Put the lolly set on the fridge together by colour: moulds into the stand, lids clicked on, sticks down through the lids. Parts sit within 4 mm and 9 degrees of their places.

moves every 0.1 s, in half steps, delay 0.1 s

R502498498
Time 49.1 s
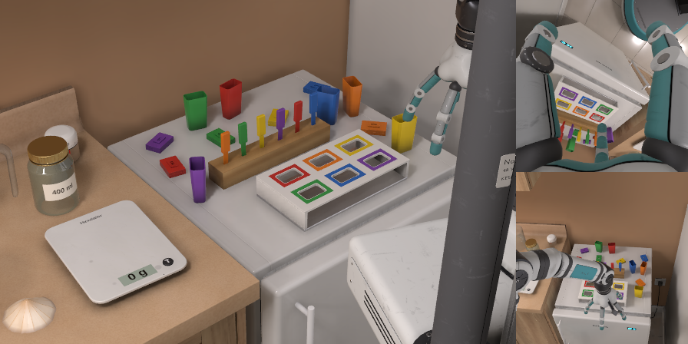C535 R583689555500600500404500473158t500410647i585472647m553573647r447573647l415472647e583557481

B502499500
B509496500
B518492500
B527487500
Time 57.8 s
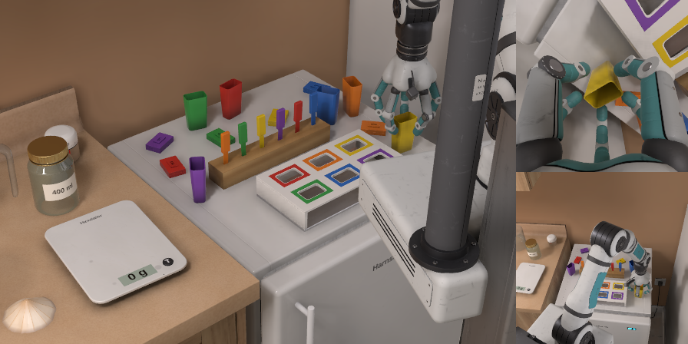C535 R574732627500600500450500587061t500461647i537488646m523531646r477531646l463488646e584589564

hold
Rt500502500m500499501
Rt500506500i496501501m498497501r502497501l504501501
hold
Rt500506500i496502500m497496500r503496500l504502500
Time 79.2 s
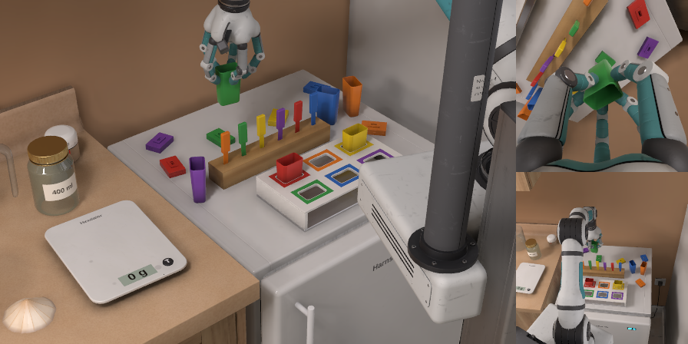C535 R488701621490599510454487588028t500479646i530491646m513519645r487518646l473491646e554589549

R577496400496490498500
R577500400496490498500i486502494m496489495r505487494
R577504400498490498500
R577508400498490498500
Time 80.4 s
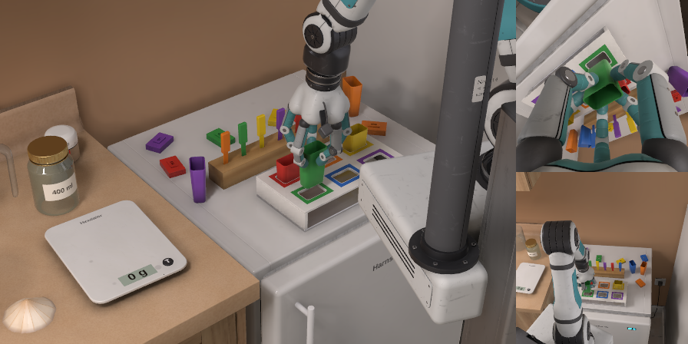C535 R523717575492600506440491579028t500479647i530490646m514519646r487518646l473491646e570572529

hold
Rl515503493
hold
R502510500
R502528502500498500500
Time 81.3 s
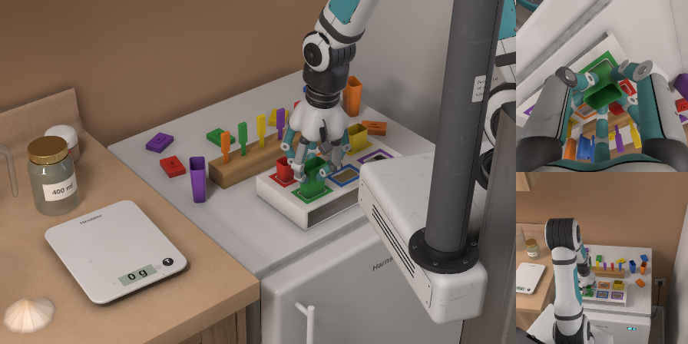C535 R523728575492600505439491579028t500479647i530490646m514519646r487518646l473491646e563577537

R504518498t500513494i485502494m497491496r503488494
hold
hold
R502500498
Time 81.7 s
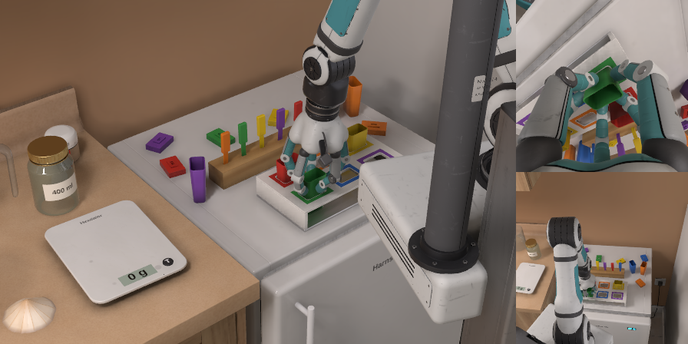C535 R523731575492600505439491579028t500479647i530490646m514519646r487518646l473491646e561578538

Rt500512494i486502495r504489495l515502493
Rt500506497i493501498m499496498r501494498l507501497
R502498498t500499500i500500501m500500501r500499500l500500501
Ri501500500m500501500r499500500l499500500
R502498498m501500500r500501500
R502496498t500500499i501500499m501500499r499501499l500500499
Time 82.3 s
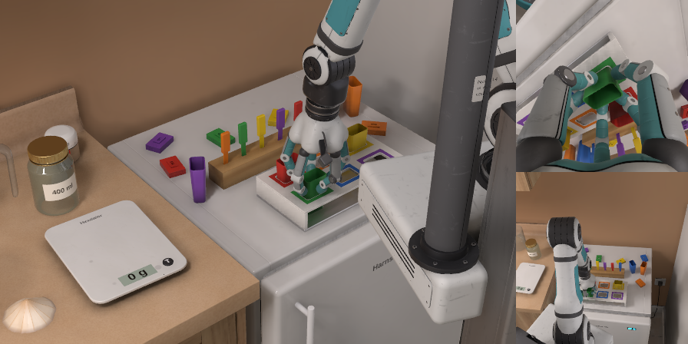C535 R523731575492600505439491579032t500477647i532490646m514520646r486520647l471491646e561578538

Rt500499500i501499500m502501500l499500500
R504484500t500494500i505498500m504504500r496505500l495498500
R504466500t500487499i508497500m506508500r494508500l491497500
R484444503500490500500t500486499i511496500m507510500r492510500l489496500
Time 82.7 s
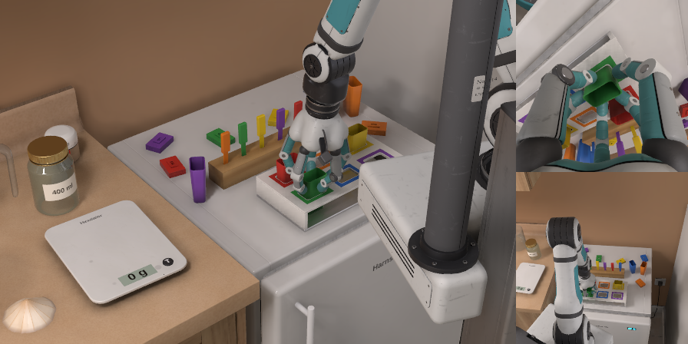C535 R523728575492600505439491579043t500470647i536488646m517524646r483524646l467489646e564576536

R455426510500476496500t500491500i508498500r494507500l492497500
R423432518500460494500i504499501l497499501
R399452525500446494500i500500501r499502501
R384474528500440494500i498500500l502501500
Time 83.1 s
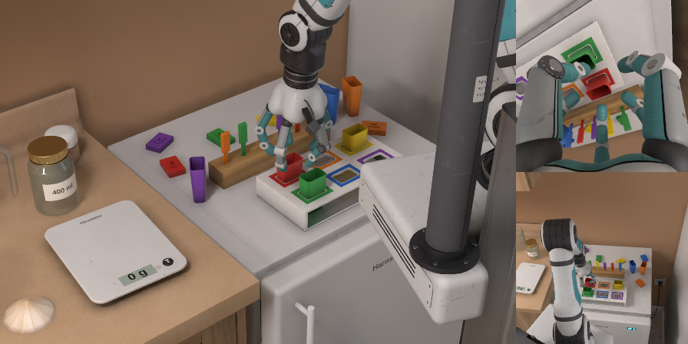C535 R508715579494600504419493559060t500461646i544486647m522531646r478531646l460487647e562575532

R380486532500438494500i497501500l503501500
R382498530498436494500i497501500l503501500
R382506530498436494500i497501500
R395522525498444496500i497501500
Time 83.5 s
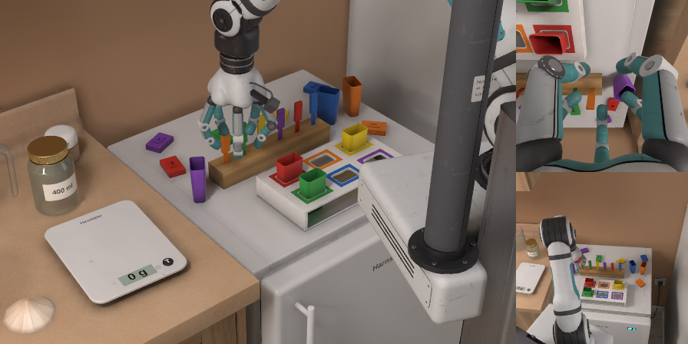C535 R482714586499600501401499516061t500461647i540487647m523531646r478531647l462488647e547587539

R415538520500456498500i497501500
R447544513500472500500i497501500
R476538507500486502500
R496524502
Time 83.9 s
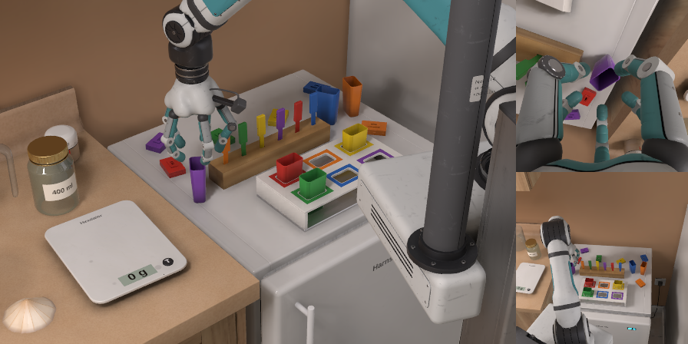C535 R469723589501600500400501492061t500461647i537488647m523531646r478531647l463488647e537598543

hold
R504500498
hold
hold
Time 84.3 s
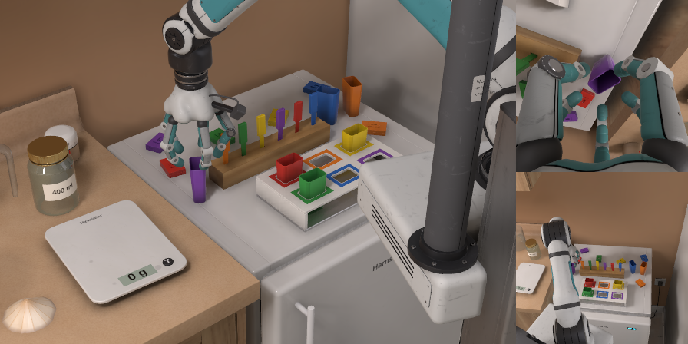C535 R469724589500600500400500492061t500461647i537488647m523531646r478531647l463488647e536599543

R502508496
R504522492500498500500
R504530492500496500500
R502530496
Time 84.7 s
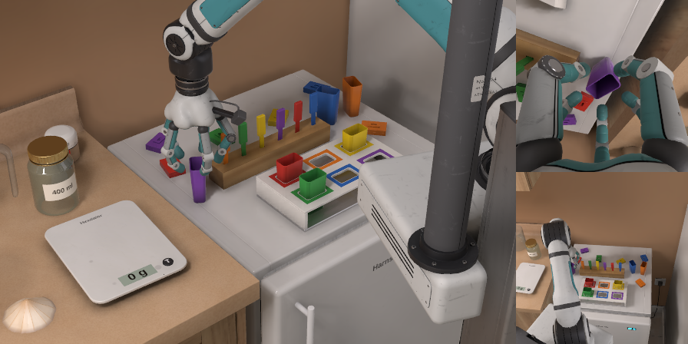C535 R469728588500600500400500491061t500461647i537488647m523531646r478531647l463488647e535601544

R502520498
hold
R502498498
hold
Rr500499500l501500500
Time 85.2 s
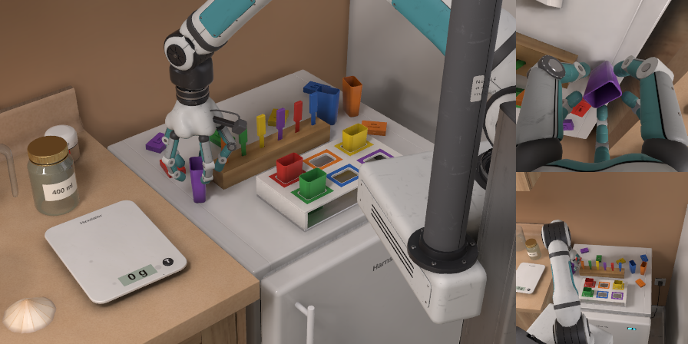C535 R469731588500600500400500491061t500461647i537488647m523531646r478531647l463488647e534602545

Rt500504500i496501500m498498501r502496500l504501500
Rt500505500i495502500m498497501r503495500l505502500
Rt500505500i495502500m498496500r503496500l505502500
Rt500505500i495502500m497495500r503496500l505502500
Rt500505500i495502500m497495500r503496500l505502500
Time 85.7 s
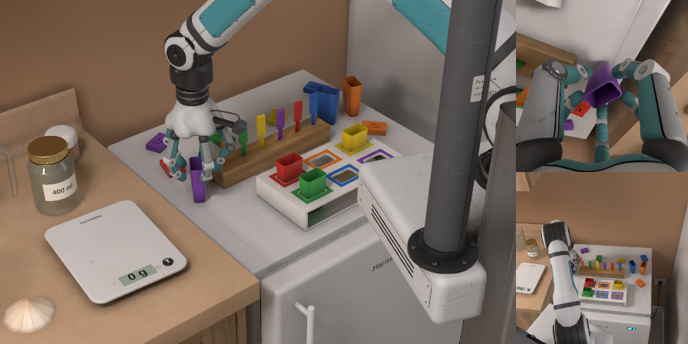C535 R469731588500600500400500491052t500467647i532490647m521528647r480527647l468490647e534602545

Rt500505500i495502500m497496500r503496500l505502500
Rt500505500i499500500m496496500r504496500l501500500
Rt500505500m496496500r504496500
Rt500505500m497496500r504495500
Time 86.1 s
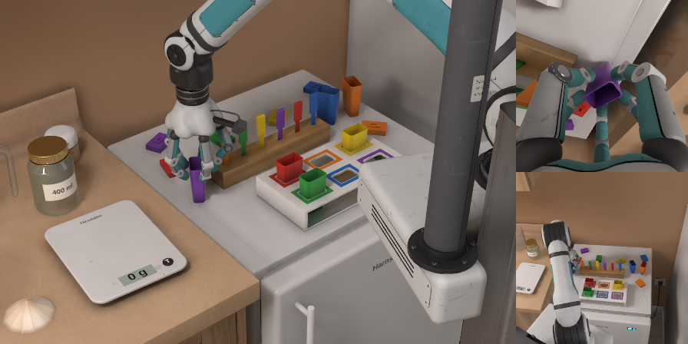C535 R469731588500600500400500491039t500473647i530491648m517523647r484523647l469491648e534602545

Rt500505500m497495499r500499499l501500499
Rt500505500i499500499m497495499
Rt500505500m500499499
Rt500503499i493502498m497495498r504494498l507502498
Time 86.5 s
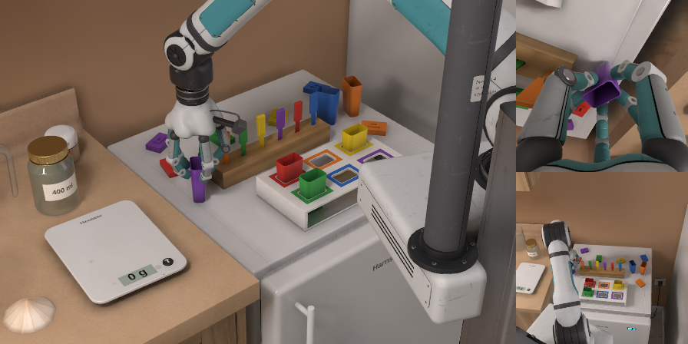C535 R469731588500600500400500491032t500478647i530490647m514520647r485521647l469490647e534602545

Rt500506496i487504495m493490494r508489495l513504495
Rt500510493i482506492m490485491r511485492l518505492
Rt500510494i483506493r509487493
R502492500m492488493l516505493
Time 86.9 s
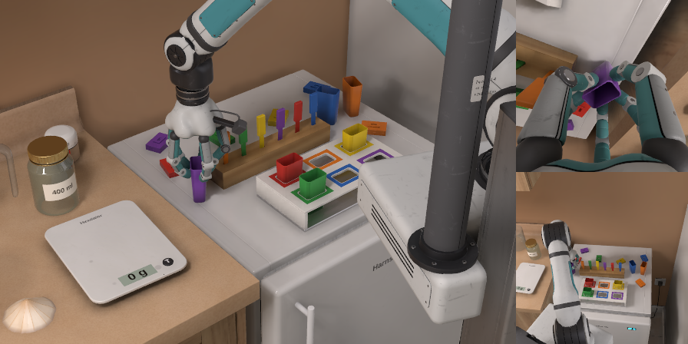C535 R469731588500600500400500491029t500479646i529490646m513519646r487519646l471491646e534602545

R502484500
R508456500500502500500i484505493
R518418499500506500500
R542400504500512500500
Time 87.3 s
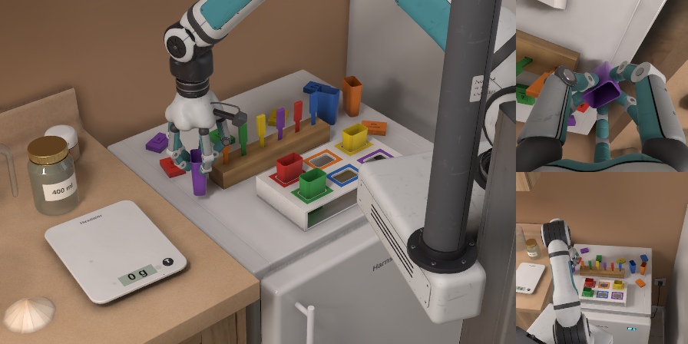C535 R470722588500600500400500492029t500479646i529491647m513519646r487519646l471491646e538597543

R570406507500522500500
R593428513500530500500
R609452515500536500500
R617474516500538500500m493487493r507487493l516504493
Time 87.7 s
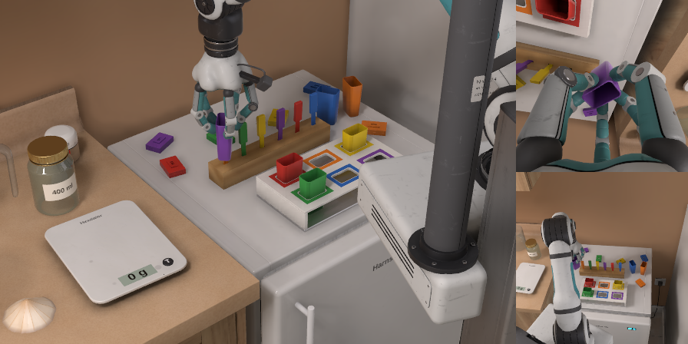C535 R489707591499600500401499513029t500479646i529491647m513519646r487519646l471491646e553583539

R621490516500540498500
R623502516498540498500
R621510516500540500500
R621514516500540500500
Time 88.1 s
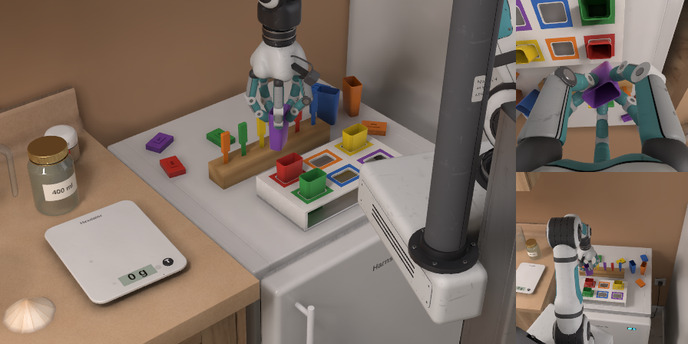C535 R514707595499600500409499542029t500479646i529491647m513519646r487519646l471490646e565576537

R621514514500540498500
R621516516500540498500
R619518516500538498500
R611520514500536498500m494487493
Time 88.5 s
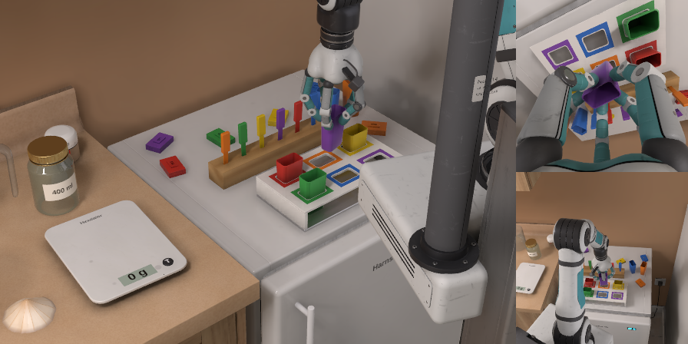C535 R540711598499600500425500566029t500479646i529491647m513519646r487519646l471490646e575574538

R597520513500532500500
R572520510500524500500
R546520504500514498500
R522514501
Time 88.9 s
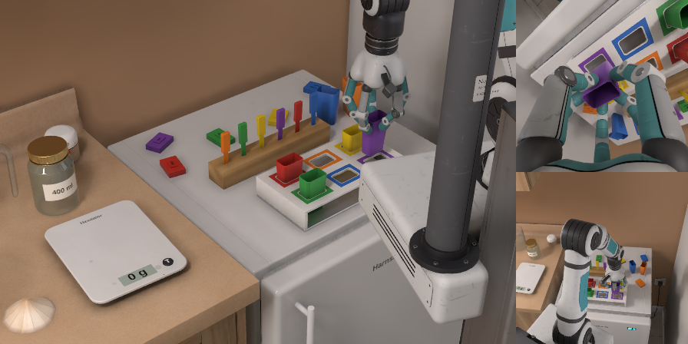C535 R556715600499600500438500579029t500479646i529490647m513519646r487519646l471490646e580574541

hold
hold
R502500498
R502518500498500498500
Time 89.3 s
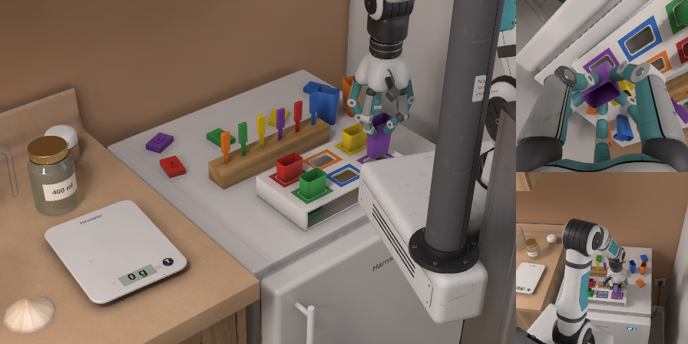C535 R556716600500600500439500579029t500479646i529490647m513519646r487519646l471490646e580574541

R500536500
R500550500498500498500i484504493m495487494r506487493l516504493
R502554498
R502544498
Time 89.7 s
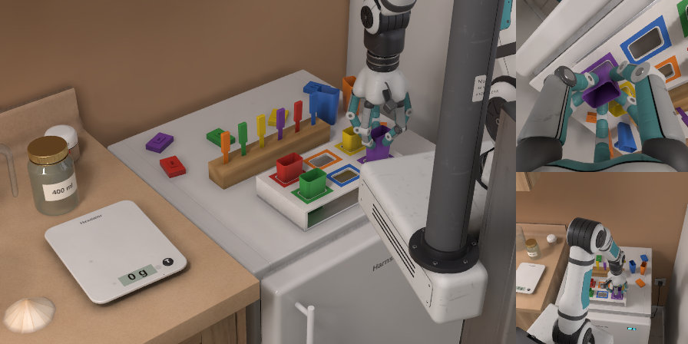C535 R556727601502600498439503579029t500479646i529490647m514518646r487518646l471490646e576579549

R502528498
R502512498
hold
hold
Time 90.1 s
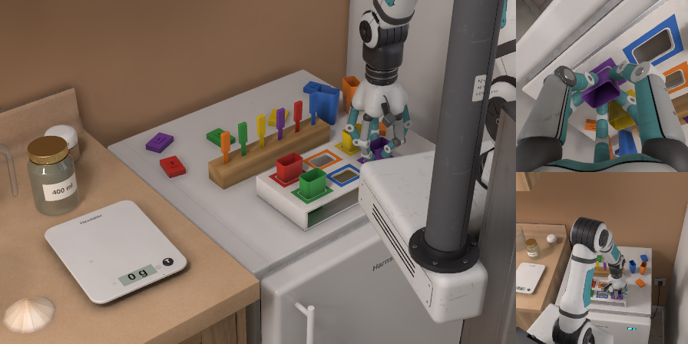C535 R556730601502600498439502579029t500478646i529490647m514518646r487518646l471490646e575581552

Rt500508496i488504495m496491495r505490495l512502495
R502498498t500503499i496501499m499497499r502497499l504501499
Rt500499500i501500500m500501500r500501500l499500500
R502496498
Rm501500500r499500500
R502492498t500499500i501500500m501500500r499500500l499500500
R502476498t500497500i502499500m502502500r498502500l498499500
R502458502500496502500t500491500i506498500m506507500r494507500l494498500
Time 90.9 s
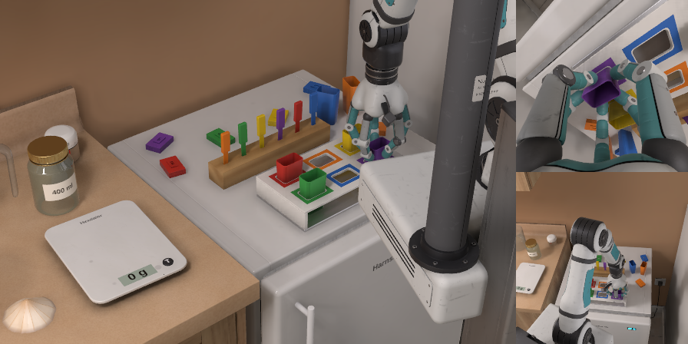C535 R556729601502600498439502579033t500476647i531489647m515520646r486520646l469489647e576580550

R495444520500478502500t500488500i509498500m507509500r493509500l491497500
R488436541500456502500t500489500m506509500r493509500l492498500
R481450557500440500500
R479472565500432500500i501500499l499500499
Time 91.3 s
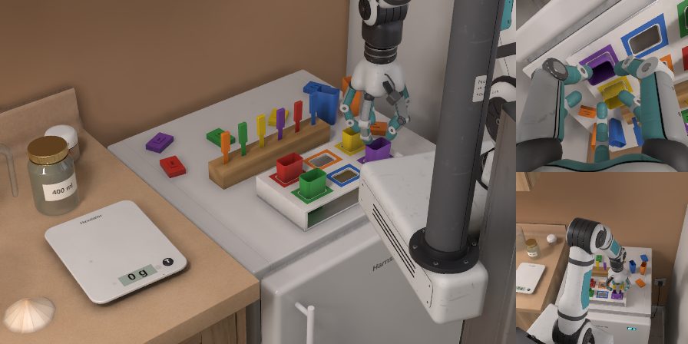C535 R554717607501600499423501564056t500463647i539487647m521529646r479529646l460487647e578577547

R479488567500428502500i499500499l501501499
R479492565500428502500i498501500l502501500
R479496565500428502500i497501500l503501500
R479498565502428502500
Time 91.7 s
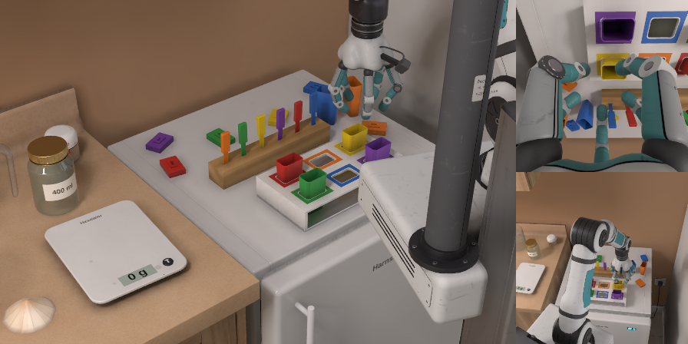C535 R549715621501600499401501516060t500462646i539487646m522531646r477531646l461488646e575583554

R479502565502430502500
R479502565502430500500
R479504565502428500500
R479506565502428502500
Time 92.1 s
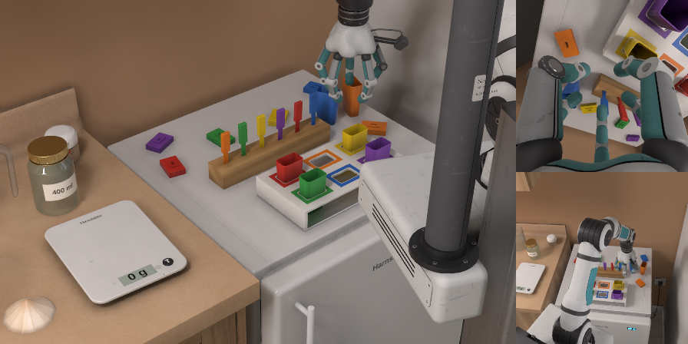C535 R544716636501600499407501464060t500462646i537488646m522531646r477531646l463488646e572590562

R479510565502428502500
R479512563502430502500
R481516559502436500500
R486522549502446500500
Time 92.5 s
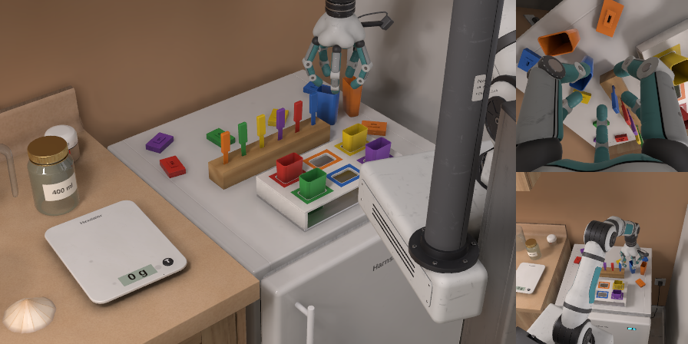C535 R539718650500600500437500422060t500462646i537488646m522531646r477531646l463488646e569601571

R490526532500462500500
R495526516500480502500
R500516506
hold
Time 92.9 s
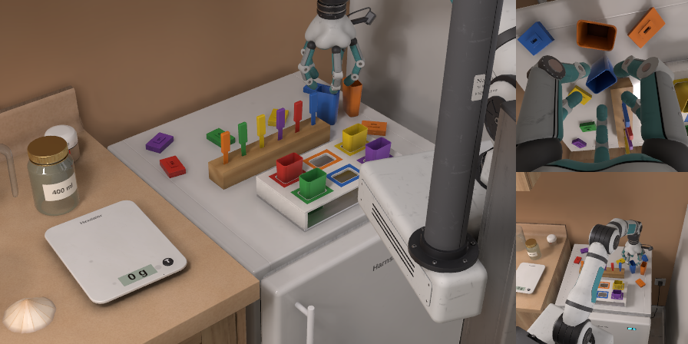C535 R536724656500600499458499409060t500462646i537488646m522531646r477531646l463488646e568607575

R502498498502500500500
hold
R502500498
R500512496500498500500
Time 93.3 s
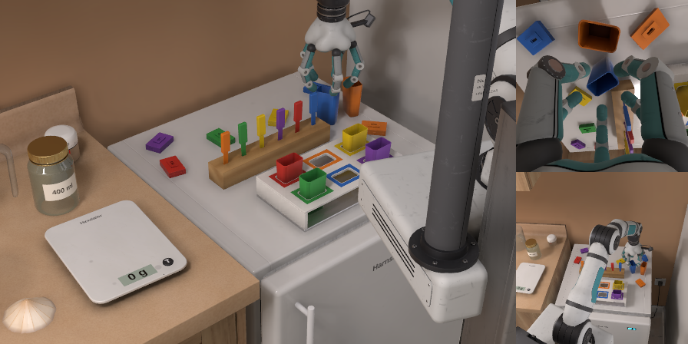C535 R536724656500600500458500409060t500462646i537488646m522531646r477531646l463488646e568607575

R500526496
R500532496500498500500
R502528498
R502514498
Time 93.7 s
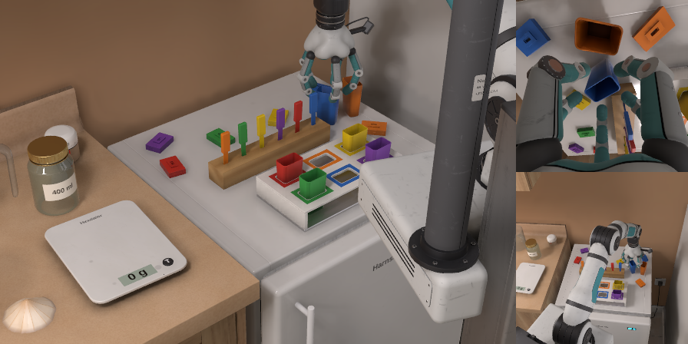C535 R536730656500600500459500409060t500462646i537488646m522531646r477531646l463488646e567611577

hold
R502498498
hold
hold
hold
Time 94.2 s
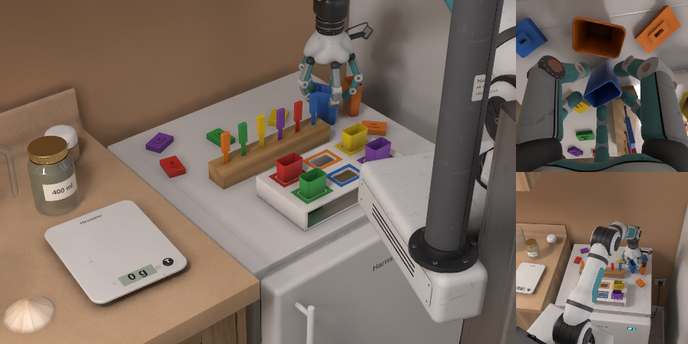C535 R536731656500600500459500409060t500462646i536488646m522531646r477531646l463488646e566611577

Rt500503500i497501500m498498500r501498500l503501500
Rt500505500i496501500m497496500r502497500l504501500
Ri496501500l504501500
Rt500505500i496501500m498496500r502497500l504501500
Rt500505500i496501500m498496500r502497500l504501500
Rt500505500i496502500m497496500r502497500l504501500
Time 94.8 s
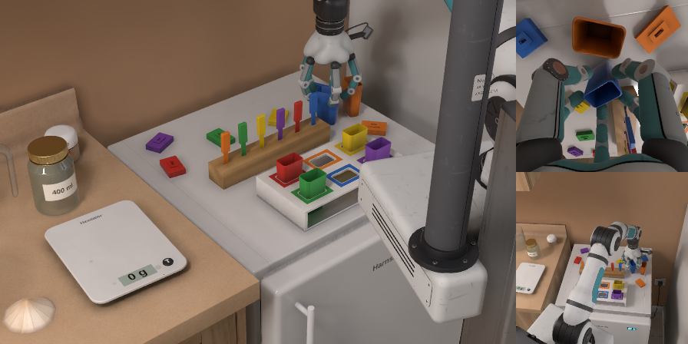C535 R536731656500600500459500409050t500468646i532489646m519526646r480528646l468490646e566611577

Rt500505500i496502500m497496500r502497500l504501500
Rt500505500i501500500m497496500r502497500l499500500
Rt500505500i501499500m497496500r502497500
Rt500505500m499498500r503497501
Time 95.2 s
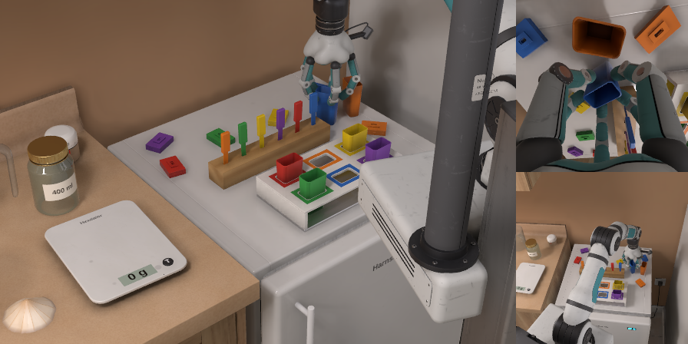C535 R536731656500600500459500409039t500474646i531490647m516522647r482524646l469490647e567611577

Rt500505500m500501500r503497500
Rt500505500r503496500
Rt500499500r503495500
Rt500502498i495502498m497495498r502496498l504501499
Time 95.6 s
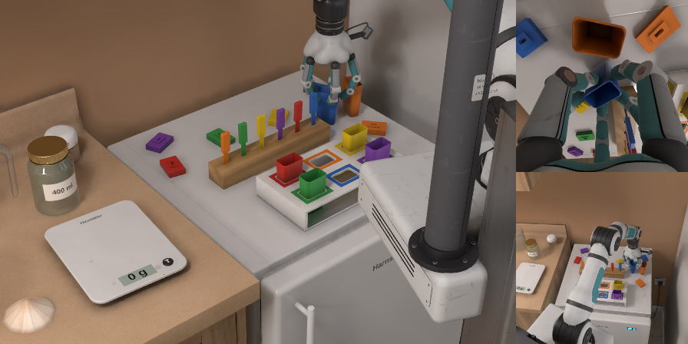C535 R536731656500600500459500409034t500479647i531490647m516522647r485522647l468490646e567611577

Rt500507496i489504496m493490495r506492495l510503496
Rt500512494i485505494m491487493r508489492l515505494
R502494498r508489493
R502486498l513503495
